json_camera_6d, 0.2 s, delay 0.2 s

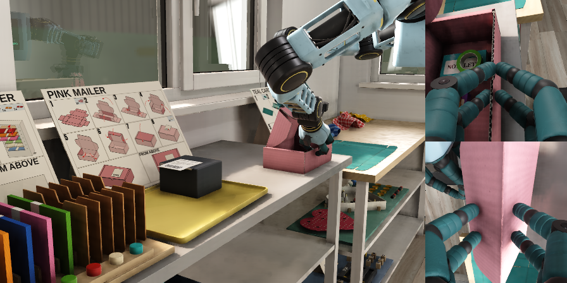R 261 -100 1413, 13 99 10, -81 5 59, 35, tips 18 -26 131, 19 25 131, -19 26 131, -19 -26 131. L 322 17 1369, 33 49 81, 80 31 -51, 0, tips 18 6 130, 19 -7 130, -19 -10 131, -19 5 131. Base. Camera 344, 0 -98 -19
{"right": {"position": [0.261, -0.100, 1.413], "rotation": [-0.574, 0.157, -0.804, -0.808, 0.051, 0.587], "gripper": 0.035, "thumb": [0.018, -0.026, 0.131], "index": [0.019, 0.025, 0.131], "middle": [-0.019, 0.026, 0.131], "ring": [-0.019, -0.026, 0.131]}, "left": {"position": [0.322, 0.017, 1.369], "rotation": [0.496, -0.818, 0.291, 0.804, 0.306, -0.509], "gripper": 0.000, "thumb": [0.018, 0.006, 0.130], "index": [0.019, -0.007, 0.130], "middle": [-0.019, -0.010, 0.131], "ring": [-0.019, 0.005, 0.131]}, "base": [0.000, 0.000, 0.000]}

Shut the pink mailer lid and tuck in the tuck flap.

{"right": {"position": [0.261, -0.097, 1.414], "rotation": [-0.574, 0.156, -0.804, -0.808, 0.051, 0.587], "gripper": 0.033, "thumb": [0.018, -0.025, 0.131], "index": [0.019, 0.025, 0.131], "middle": [-0.019, 0.025, 0.131], "ring": [-0.019, -0.024, 0.131]}, "left": {"position": [0.322, 0.018, 1.370], "rotation": [0.495, -0.819, 0.291, 0.805, 0.305, -0.509], "gripper": 0.000, "thumb": [0.018, 0.004, 0.130], "index": [0.019, -0.003, 0.129], "middle": [-0.019, -0.005, 0.129], "ring": [-0.019, 0.002, 0.129]}, "base": [0.000, 0.000, 0.000]}
